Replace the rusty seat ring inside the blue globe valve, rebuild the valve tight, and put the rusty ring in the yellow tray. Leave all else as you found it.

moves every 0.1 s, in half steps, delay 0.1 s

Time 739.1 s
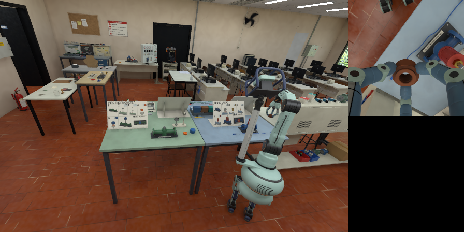C529 R757667586499600500469500595033t500475646i520512645m479512646e725607506

hold
hold
hold
R500500500
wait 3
B499501503
B499504509
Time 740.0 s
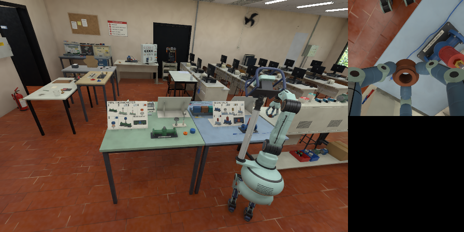C529 R757667586500600500469500595033t500475646i520512645m479512646e725607507

B498507516
Ri472484482m530480479 B497509523
B496512529
B496514535
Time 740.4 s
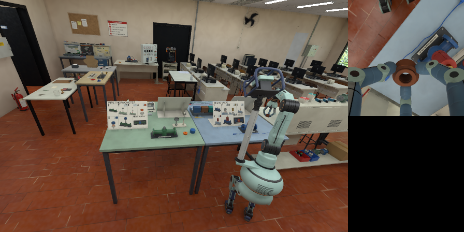C529 R750667588500600500464500593033t500475646i520512645m478512646e722607507

B495516541
B494519547
B493521552
B493523557
